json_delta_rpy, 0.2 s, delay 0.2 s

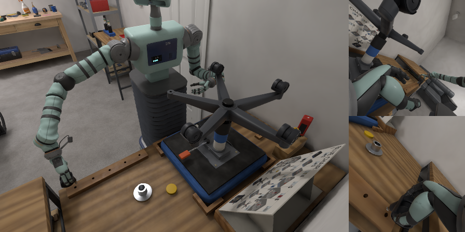R 408 -650 115, 0 -1 -100, 100 5 0, 43, tips 13 10 104, 17 65 105, 3 66 105. L 268 102 268, -42 -90 -9, -91 43 0, 50, tips 12 -8 105, 18 -71 105, 3 -70 105. Base. Camera 1055 -439 839, -68 36 -64, 49 87 -3

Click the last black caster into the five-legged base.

{"right": {"position": {"x": 4.5, "y": 35.6, "z": 28.9}, "rotation": {"roll": -1.0, "pitch": 1.1, "yaw": 0.6}, "grip": 0.34}}
